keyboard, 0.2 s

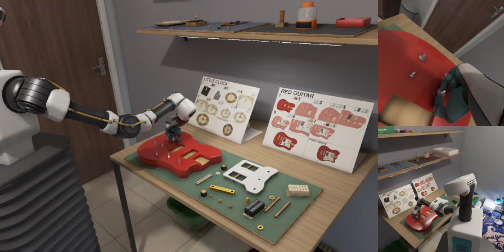R -127 670 1306, 0 100 0, -70 0 72, 7, tips 18 30 107, 18 61 109, 7 44 74, -10 40 66, -22 39 60. Base. Camera 1504, -3 41 91, 100 8 0

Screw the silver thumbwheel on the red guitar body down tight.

> d1 q5 x7 thumb 0 4 -1 index 1 -1 -2 middle 0 0 -3 ring 0 -1 -2 little 1 0 -2
